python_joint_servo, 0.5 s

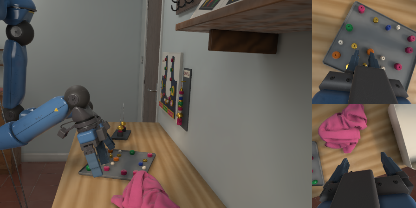R joints 2 10 114 1 -104 -2, 540 -230 164, 34 0 -94, 0 -100 0, 94. L joints 8 -12 115 0 -69 0, 485 273 70, 57 8 -82, 14 -99 0, 30. Torso joints 712. Camera 720 -1113 515, -2 99 -16, 100 3 5
right.servo_j([0.038, 0.177, 1.994, 0.014, -1.820, -0.032])
right.gripper.move(0.094)
left.servo_j([0.139, -0.202, 2.015, -0.003, -1.202, 0.007])
left.gripper.move(0.030)
torso.move(0.712)

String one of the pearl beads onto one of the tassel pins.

right.servo_j([0.038, 0.177, 1.995, 0.014, -1.820, -0.032])
left.servo_j([-0.125, -0.171, 1.976, -0.147, -1.218, 0.256])
